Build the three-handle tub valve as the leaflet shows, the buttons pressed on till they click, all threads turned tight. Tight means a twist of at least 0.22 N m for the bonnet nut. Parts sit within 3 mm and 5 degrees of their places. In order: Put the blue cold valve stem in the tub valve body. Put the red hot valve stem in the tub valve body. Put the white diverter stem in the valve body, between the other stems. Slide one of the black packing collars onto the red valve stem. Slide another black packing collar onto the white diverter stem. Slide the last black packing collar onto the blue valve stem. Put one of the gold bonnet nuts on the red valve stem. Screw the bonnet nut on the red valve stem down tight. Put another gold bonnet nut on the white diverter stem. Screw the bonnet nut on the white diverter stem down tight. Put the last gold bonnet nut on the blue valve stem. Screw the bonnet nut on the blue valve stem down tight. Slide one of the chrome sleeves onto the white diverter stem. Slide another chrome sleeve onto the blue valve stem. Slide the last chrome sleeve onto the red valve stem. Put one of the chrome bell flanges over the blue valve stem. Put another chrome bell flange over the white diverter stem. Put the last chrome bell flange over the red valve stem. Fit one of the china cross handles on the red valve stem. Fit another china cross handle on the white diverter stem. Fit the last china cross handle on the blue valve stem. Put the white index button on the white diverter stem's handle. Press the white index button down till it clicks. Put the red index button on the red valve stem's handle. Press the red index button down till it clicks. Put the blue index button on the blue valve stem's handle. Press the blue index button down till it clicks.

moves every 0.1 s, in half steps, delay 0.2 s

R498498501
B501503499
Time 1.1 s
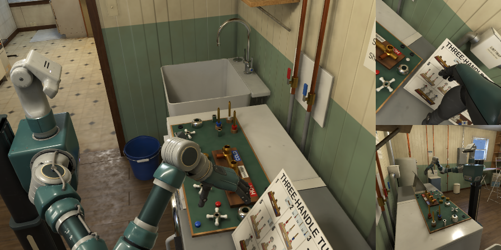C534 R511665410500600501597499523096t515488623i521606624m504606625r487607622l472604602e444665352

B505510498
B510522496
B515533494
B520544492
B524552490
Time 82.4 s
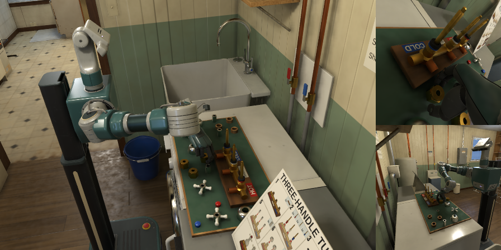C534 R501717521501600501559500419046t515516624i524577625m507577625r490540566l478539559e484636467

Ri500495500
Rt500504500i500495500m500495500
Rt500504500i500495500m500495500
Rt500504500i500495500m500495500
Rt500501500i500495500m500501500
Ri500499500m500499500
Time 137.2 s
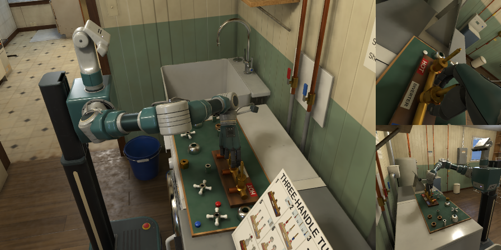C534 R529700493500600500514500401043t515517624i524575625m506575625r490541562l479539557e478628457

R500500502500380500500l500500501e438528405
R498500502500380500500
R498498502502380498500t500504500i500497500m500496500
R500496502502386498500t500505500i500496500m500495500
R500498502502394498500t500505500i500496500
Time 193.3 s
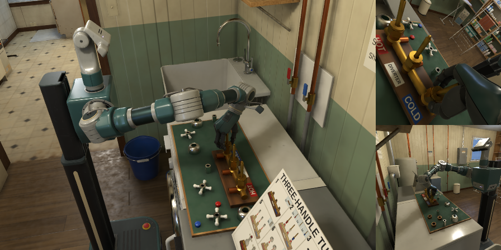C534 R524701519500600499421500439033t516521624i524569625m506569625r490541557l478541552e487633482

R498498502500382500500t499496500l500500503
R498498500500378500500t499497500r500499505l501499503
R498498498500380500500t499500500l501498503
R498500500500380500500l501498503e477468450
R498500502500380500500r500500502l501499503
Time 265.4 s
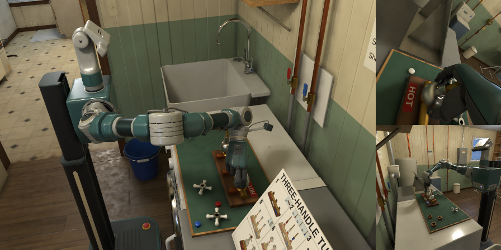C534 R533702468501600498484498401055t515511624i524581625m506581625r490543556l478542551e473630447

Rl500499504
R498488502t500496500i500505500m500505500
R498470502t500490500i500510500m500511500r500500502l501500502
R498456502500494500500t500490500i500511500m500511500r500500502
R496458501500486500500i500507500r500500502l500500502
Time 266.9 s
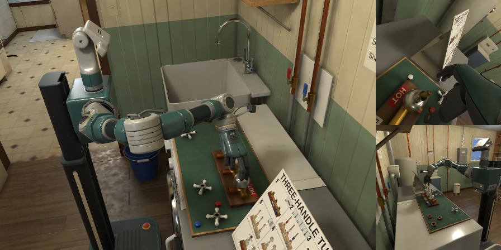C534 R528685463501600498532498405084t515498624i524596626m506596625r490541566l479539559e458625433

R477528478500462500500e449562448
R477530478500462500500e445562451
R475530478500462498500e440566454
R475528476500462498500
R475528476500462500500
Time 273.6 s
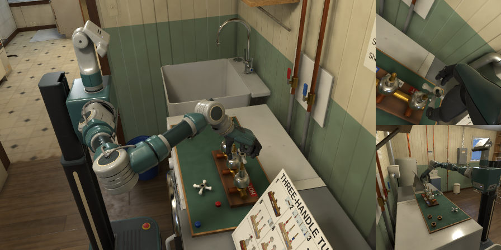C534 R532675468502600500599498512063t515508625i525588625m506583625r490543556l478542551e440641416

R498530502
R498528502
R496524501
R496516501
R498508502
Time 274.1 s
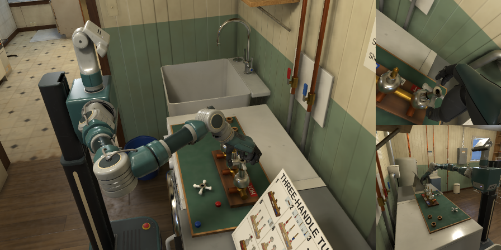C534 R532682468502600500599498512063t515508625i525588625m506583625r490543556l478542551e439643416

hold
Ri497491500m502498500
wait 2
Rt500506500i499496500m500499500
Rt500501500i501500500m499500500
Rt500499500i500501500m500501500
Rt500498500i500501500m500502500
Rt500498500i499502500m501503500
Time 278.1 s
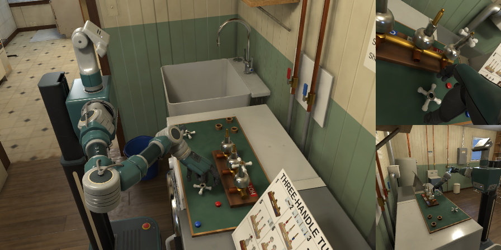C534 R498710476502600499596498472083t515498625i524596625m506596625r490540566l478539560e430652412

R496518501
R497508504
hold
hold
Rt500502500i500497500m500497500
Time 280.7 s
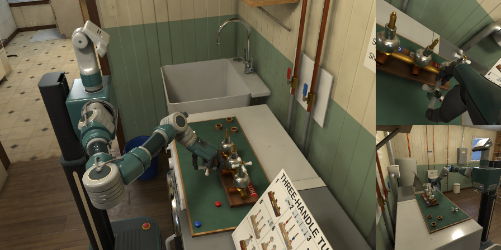C534 R504693479502600499599498488064t515506624i525586625m506584625r490540558l479540553e433649413

R563426540500480498500
R568444543500480498500t501512500i498493500r500501499l500501499
R569460541500480498500
R559482535500482500500
R544496527500486500500m500495499r500501499
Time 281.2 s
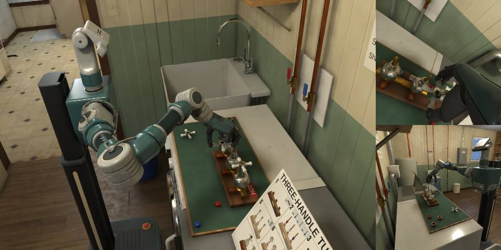C534 R519674488502600499600498506064t515506625i525586625m506584625r490541557l478541552e445638420

R524502516
R505500507500498498500
hold
R496498501
hold
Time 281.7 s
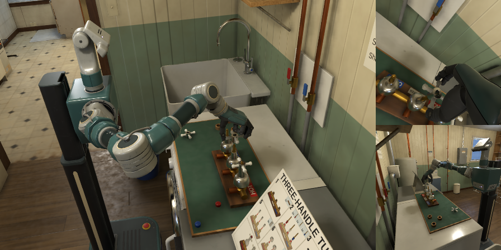C534 R529673494502600499599498516064t515506625i524586625m505584625r490542556l478542551e452635425

R498502502
R498508498500502500500
R496516497
R496520497e495504495
R496524501e496502497
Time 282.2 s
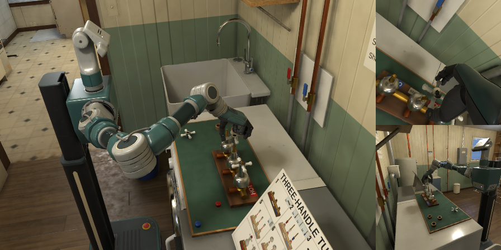C534 R529673494502600500599498516064t515506625i524586625m505584625r490542556l478542551e452635425

R497528504
R497530504
R498530502
R498526502
R498520502
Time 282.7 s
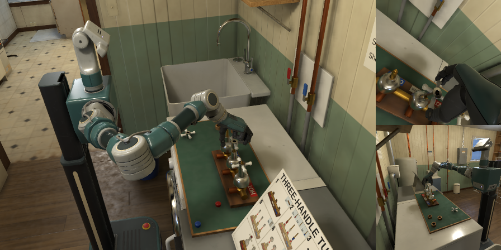C534 R529680493502600500599498515064t515506625i524586625m505584625r490542556l478542551e452637424

R498512502
hold
hold
hold
R498502502t500506500i499496500m501498500
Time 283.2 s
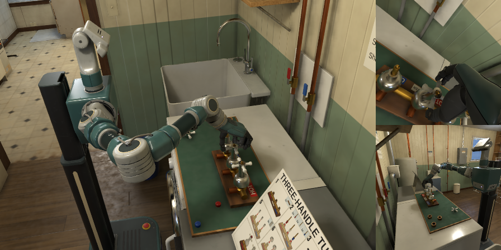C534 R529684493502600500599498515064t515506625i524586625m505584625r490542556l478542551e452638424

Rt499500500i500500501m500499500
Rt500499500i500501500m500501500
Rt500499500i500502500m500502500
Rt500498500i500502499m500503500
Rt500497500i500503500m500503500
Rt500494500i500506500m500508500r500500503l500499503
Rt500496500m501507500r500499504
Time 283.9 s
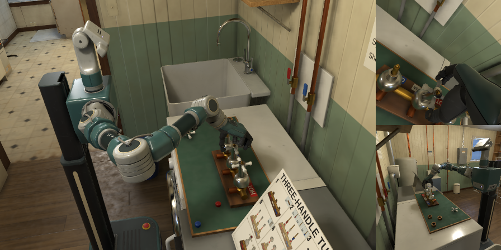C534 R529685493502600500599498515069t515504624i524588626m505586625r490542556l478542551e452639424

Rt500498500i499503500r500498507l501498506
Rl500499503
R498488502t501499500i499502500m500503500r500500504l500500503
R498468502r500500502l500500502
R495448507i500502500r500500502
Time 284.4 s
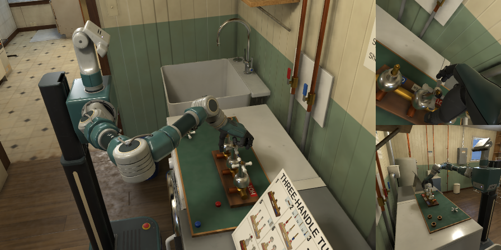C534 R529685493502600500599498515080t514499624i524594626m506594625r490541562l478540556e452639424

R490436515500498500500r500500502
R476438535r500500502l501500501
R460452563500496500500
R444476587500494500500e522466528
R438498598498494500500l500499501
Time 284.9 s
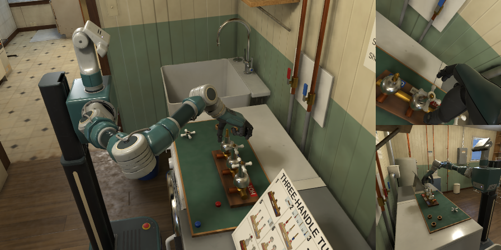C534 R527673496502600500599498516084t515498624i524596626m506596625r490541566l478540558e452635425

R438514598500494500500
R439526596500494500500
R439534592500494500500
R442538590500494500500e544480555
R442542590500494500500e545480562
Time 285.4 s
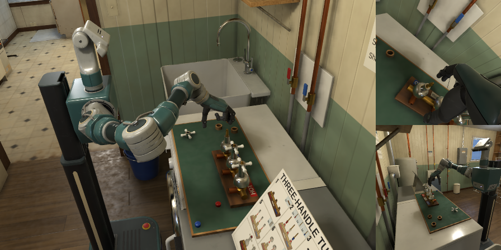C534 R513673518503600500598497521084t515498624i524596626m506596625r490541566l479539560e460628434

R444546588500494500500
R444552589500494502500
R444552587502494500500
R445556585502494500500
R445560581500494500500
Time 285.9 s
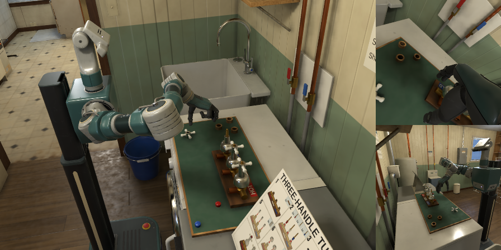C534 R499684540503600500597498526084t515498624i524596626m506596625r490541566l479539560e473624451

R450564577e543516600
R455566570500496500500e536522595
R465560557500494500500
R474554538
R485536520
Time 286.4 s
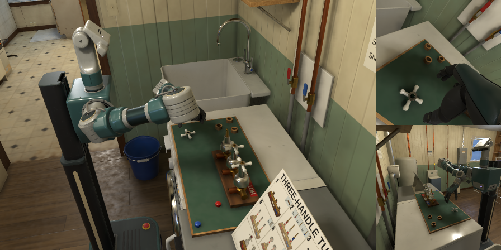C534 R487699560502600500595498530084t515498624i524596626m506596625r490541566l479539560e484627476

R493518507502498498500
hold
hold
hold
R497514504498500502500
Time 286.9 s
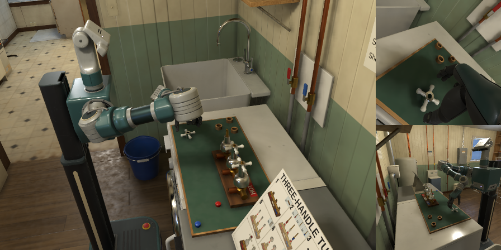C534 R483708565503600501595497532084t515498624i524596626m506596625r490541566l479539560e487632483

R497528504t500501500i500498500m500498500
R497538504t500505500r500500499l500500499
R500536502t500501500r500499500l501500500
R498530502
R498520502
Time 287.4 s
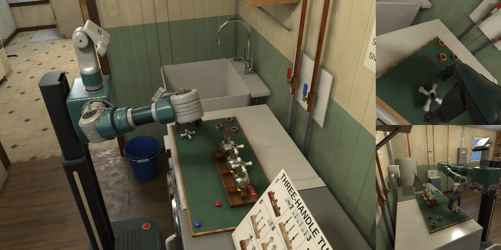C534 R483712565502600500595498533081t515499624i524595626m506595625r490541566l478539560e488635484

R496510501
hold
Rr500501500
Rt500503500i500498500m500497500
Rt500505500i500496500m500495500
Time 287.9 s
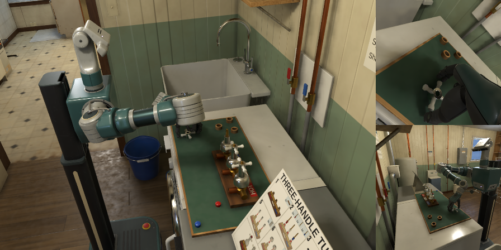C534 R483717565502600500595498533081t515499624i523594626m506595625r490540566l479539560e489638486

Ri500496500m500495500
Rt500505500i500496500m500495500
Rt500505500i500496500m500495500
Ri500496500m500495500
Rt500499500i500496500m501500500
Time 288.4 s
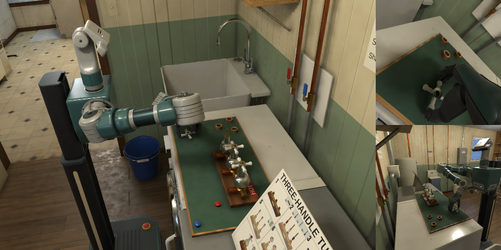C534 R483717565502600500595498533070t515504624i523590626m506589625r490540566l479539560e489638486

Ri500501500m500501500
Rt500505500i500499500m500498500r500500499
Rt500511500i500498500m500495500r500500497l500500498
R500498502t500514500i500494500m500493499l500500497
R500488502t500512500r500500497
R502476498t500512500i499493500m500493499r500500497l501500497
R510468487500502500500r500500497
R522466473i499494500r500500497l501501498
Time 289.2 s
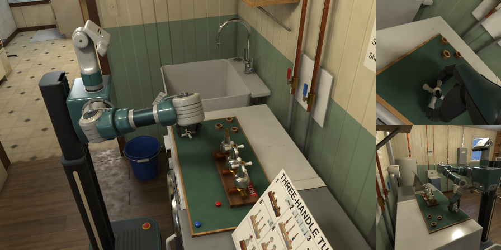C534 R484716565502600500595498532065t515507624i524587625m506587625r490540563l479539557e488637485

R537458459500504500500r500500497l500500498
R546446448500506500500
R554436441500508500500r499501497l500500498
R556430436500508500500
R559428434500508500500
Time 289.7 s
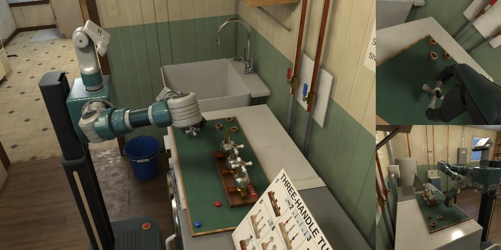C534 R490706558502600500595498530065t515507625i524587625m506587625r491540559l479539554e485631473

R559426434500506498500r500501498l500501499
R558426436500506498500e452478430
R558426436498506500500
R559428434498508500500
R559430432500508500500t501512500r500502499l500501499
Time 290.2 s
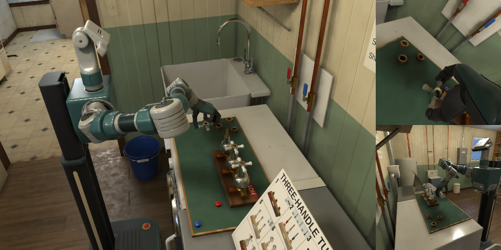C534 R506689541502600500597498524065t515507625i524587625m506587625r490541556l479540552e474625452

R559438434500508498500
R556448438500506498500
R544472450498506500500
R530494464
R515506484
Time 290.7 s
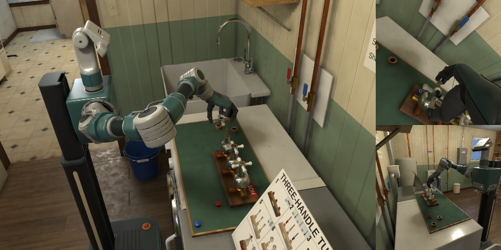C534 R521673524502600500598498518065t515507625i524587625m506587625r490543555l478541551e465624441

R505502495500502498500
hold
hold
hold
R493506503500498500500
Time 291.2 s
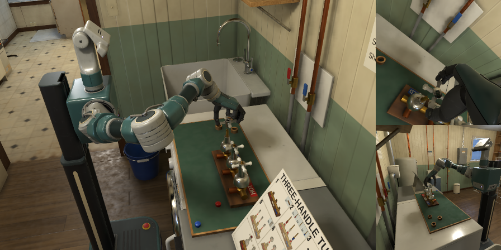C534 R525672519502600500599498516065t515507625i524587625m506587625r490543555l478541551e464625439

R492514501
R492522501500498500500
R496524501e501508496
R497528504e502506498
R498528502e502508498
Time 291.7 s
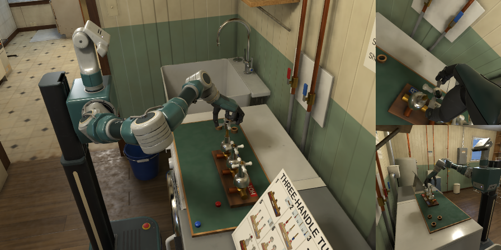C534 R524675519502600500599498517065t515507625i524587625m506587625r490543555l478541551e464627438

R498530502e504514499
R498528502e502510498
R498524502e502510498
R498518502
hold
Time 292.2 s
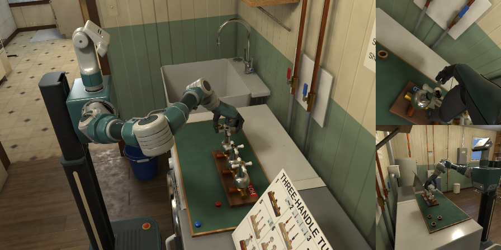C534 R524682519502600500599498517065t515507625i524587625m506587625r490543555l478541551e465629438

R498502502
hold
R498502502
hold
Rt500506500i500497500m500497500
Rt500499500i500499500m500499500
Ri500501500m500501500
Rt500499500i500502500m500502500
Rt500499500i500503500m500503500
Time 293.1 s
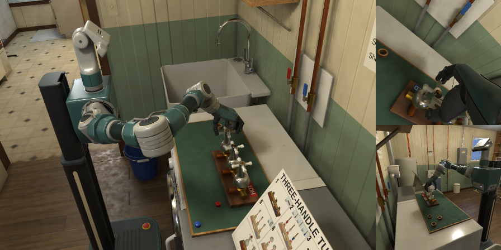C534 R525684519502600500599498517067t515505625i524587625m506587625r490543555l478541551e465629438

Rt500498500i500503500m500503500
Rt500495500i500505500m500506500r500498504l500500502
Rl500499503
Ri500503500m500503500r500498507l501498506
Rl500499503
R498488502
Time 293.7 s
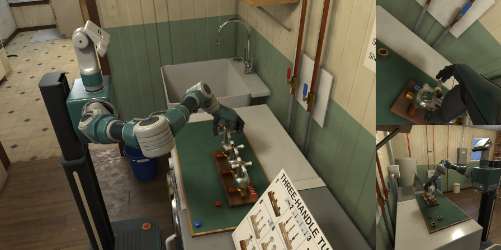C534 R524685519502600500599498517078t515500625i524593626m506594625r490542558l478541552e465630438

R498470502r500500502l500500502
R498456500500504500500r500500502
R499456496500512500500
R504460486500524502500r500500502l501500502
R508462475500532502500
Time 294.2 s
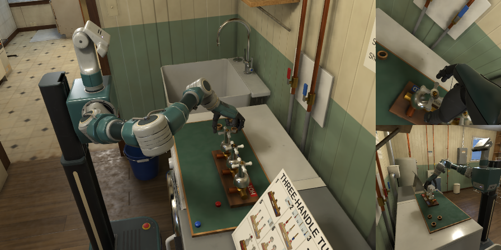C534 R525680519502600500599498516080t515499624i524594626m506594625r490541564l478540557e464628438

R511472469500534502500r500499501
R509484467500530502500
R508496475498522502500
hold
Rl500499501
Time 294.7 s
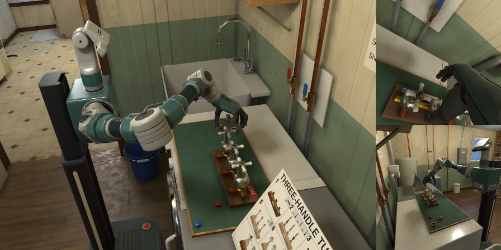C534 R527672512501600500600499492080t515499624i524594626m506594625r490540566l479540559e464624439

hold
hold
hold
Rt500499500i499502500m500494499
Rt500495500i496506500m499474491
Rt500491499i493510499m499459474
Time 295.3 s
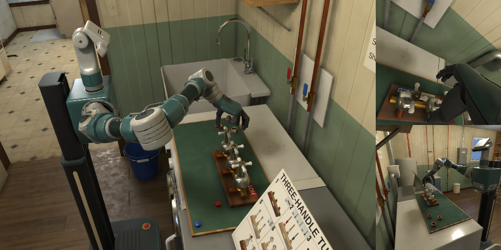C534 R527672511500600499599500487080t515499624i524594626m506594625r490540566l479539560e464624439

Rt500490498i493509498m500460458
Ri495505498m501475460
Rm501490479
Rt500499500m501498493
Rm500499496
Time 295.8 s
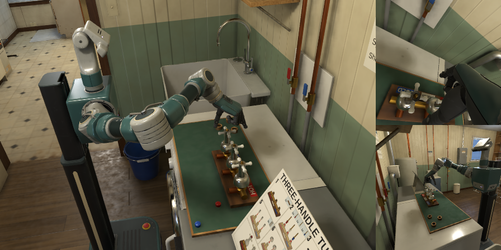C534 R527672511500600499599500487070t515488623i516602625m506545580r490540566l479539560e464624439

Rm500500496
hold
hold
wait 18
R498480502t500510501i500495500
R498458502500502500500t500515501i500490500e493482503
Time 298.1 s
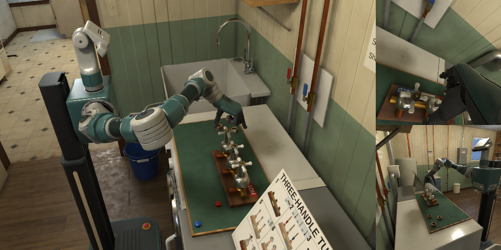C534 R527672511500600499599500487069t515488623i515601625m506544574r490540566l479539560e464624439

R498438502500510498500t500515499i500491500e492468511
R496432501498520500500t500512493
R498420498498530500500t500512485i499494490
R501410492498536502500t501510485i500490485
R505408481498538502500t501509489i501489483
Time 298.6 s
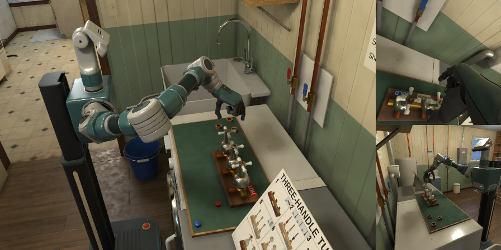C534 R527660510500600499598499478045t515507620i515590626m506544574r490540566l479539560e463619442

R509414469496540501500t501511495i501490490
R516428450496540501500i502490496
R520446434496540501500t500505498i500499501m500500499l500501499
R524474421498540502500t500498500i500498500m500499500l500501500
R527498415498540502500t500499500i500497499m500499500e497502493
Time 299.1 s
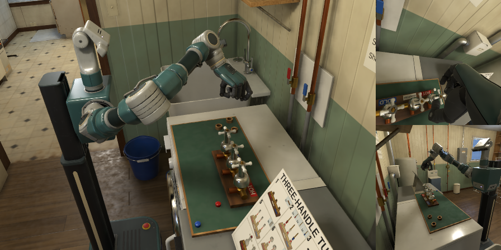C534 R530640502498600497585500447020t517523607i517572608m506544574r490540566l479539560e462609449

R527520415498540502500t500500501m500500501
R527532419496540501500t500501500i500498499
R524546425496540501500t501507498i501493498m500501498r500501498l500500498
R523556429496540501500t500502499i500500501m500500499r500501500l500499500
R520564434498540502500t500503499i500497499
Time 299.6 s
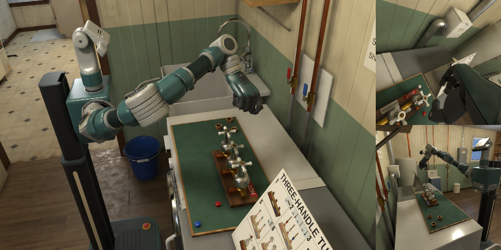C534 R537642481496600497562500421019t516523607i517570607m506543575r490540566l479540560e462610448

R520566438498540502500t500498501i499503501m500500501r500500501
R519570444499540504500i500502500
R516574450497538504500
R513580453498538502500
R513582457498540502500
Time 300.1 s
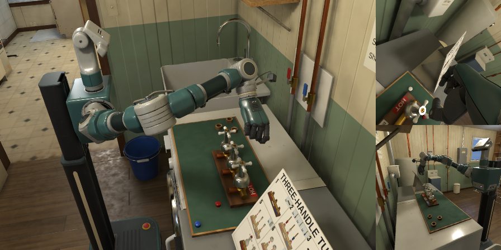C534 R543659465492600498531501405017t517525606i517569607m506544574r490541566l478539560e466617447

R512584461500540502500
R509586469500540502500
R506588475500540502500
R505590481499540504500
R504592486500540502500
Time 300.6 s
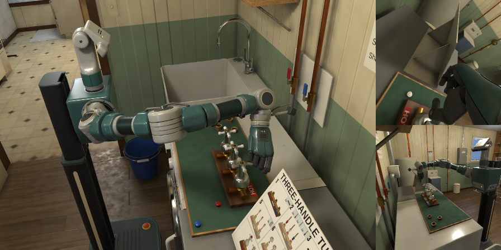C534 R546681455490599501497501400017t517525606i517570607m506544574r490541566l478539560e473628449

R502592490500540502500
R499588494500538502500
R498580498502538502500
R498566502502534502500
R498548502500526502500
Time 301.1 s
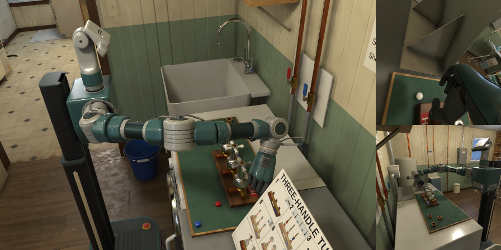C534 R548704452488599505464500407017t517525606i517570607m506544574r490541566l478539560e481641456

R496526501500514500500
hold
hold
hold
R497498504
